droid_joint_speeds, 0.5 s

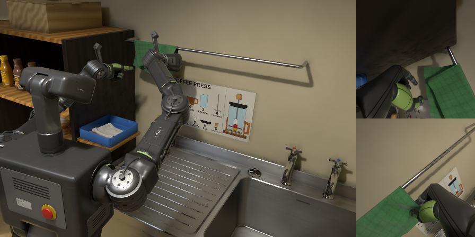R joints 114 8 -86 50 -136 63 -46, 753 -51 512, 81 48 -34, 52 -85 3, 0, tips 14 37 125, 17 51 126, 7 45 63, -10 43 56, -22 42 51. L joints 84 24 -43 78 28 -70 137, 728 154 453, 78 -62 -8, -55 -75 37, 18, tips 15 -24 124, 15 -69 125, 7 -43 74, -10 -40 66, -21 -39 60. Torso joints 463. Base. Camera -549 -565 832, 86 31 -40, 35 -93 4

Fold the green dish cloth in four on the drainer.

[0.00, 0.00, 0.00, 0.00, 0.00, 0.00, 0.00, 1.00, 0.000, 0.000, 0.000, 0.000, 0.000, 0.000, 0.000, 0.000, 0.000, 0.000, 0.000, 0.000, 0.000, 0.000, 0.000, 0.00, 0.00, 0.00, 0.00, 0.00, 0.00, 0.00, 0.82, 0.000, 0.000, 0.000, 0.000, 0.000, 0.000, 0.000, 0.000, 0.000, 0.000, 0.000, 0.000, 0.000, 0.000, 0.000, 0.000, 0.000, 0.000, 0.000]
